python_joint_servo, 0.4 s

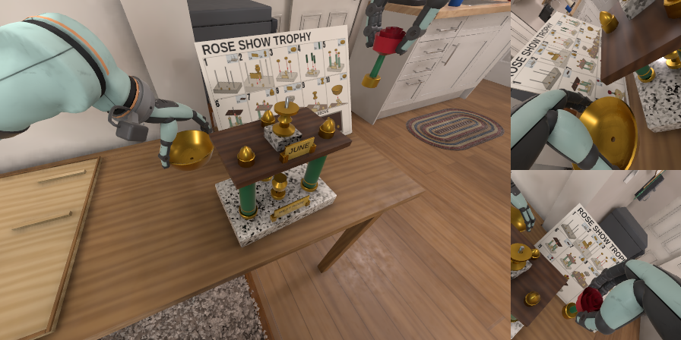R joints 136 74 -65 91 132 -104 59, 601 -171 311, 0 0 -100, 89 45 0, 25, tips 13 18 104, 20 56 105, 5 56 105. L joints 102 71 -50 112 106 -87 59, 602 130 130, 2 -1 -100, -83 55 -2, 81, tips 13 17 100, 18 -94 101, 3 -90 105. Torso joints 47. Base. Head 0 21. Camera 316 -1 373, 68 0 -73, 0 -100 0
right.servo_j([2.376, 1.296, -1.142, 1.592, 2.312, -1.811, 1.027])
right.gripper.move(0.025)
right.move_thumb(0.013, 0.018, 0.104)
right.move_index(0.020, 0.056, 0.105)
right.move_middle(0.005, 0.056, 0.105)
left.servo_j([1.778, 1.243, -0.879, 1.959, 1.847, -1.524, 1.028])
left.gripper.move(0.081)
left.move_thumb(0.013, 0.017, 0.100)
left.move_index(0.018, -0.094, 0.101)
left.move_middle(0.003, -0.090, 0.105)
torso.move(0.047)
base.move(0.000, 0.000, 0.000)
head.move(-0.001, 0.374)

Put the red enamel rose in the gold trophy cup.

right.servo_j([2.375, 1.296, -1.142, 1.594, 2.311, -1.810, 1.028])
right.gripper.move(0.011)
right.move_thumb(0.015, 0.038, 0.099)
right.move_index(0.018, 0.044, 0.102)
right.move_middle(0.005, 0.046, 0.101)
left.servo_j([1.788, 1.244, -0.878, 1.953, 1.858, -1.531, 1.028])
left.move_thumb(0.011, 0.008, 0.102)
left.move_index(0.017, -0.081, 0.105)
left.move_middle(0.003, -0.081, 0.106)
